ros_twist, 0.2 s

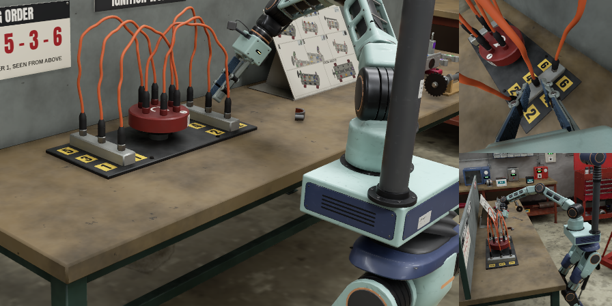R 650 -212 97, 29 54 -79, 88 -47 0, 31. Base. Camera -655 1306 659, 60 -72 -35, -76 -65 5

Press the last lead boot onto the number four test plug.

twist: {linear: {x: -0.086, y: -0.096, z: 0.096}, angular: {x: 0.00, y: 0.00, z: 0.00}}
gripper: {position: 0.060}
cmd_vel: {linear: {x: 0.000, y: 0.000}, angular: {z: 0.00}}
